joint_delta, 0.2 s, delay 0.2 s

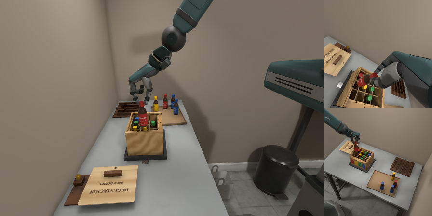R joints -74 42 103 -2 0, 209 585 1042, 0 0 -100, 27 96 0, 7, tips 17 30 125, 16 60 126, 6 44 68. Torso joints 810. Base. Camera -320 537 1254, 91 -5 -42, -6 -100 -1

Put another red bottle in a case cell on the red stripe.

R498543488470501493t500504499i500496499m500500501
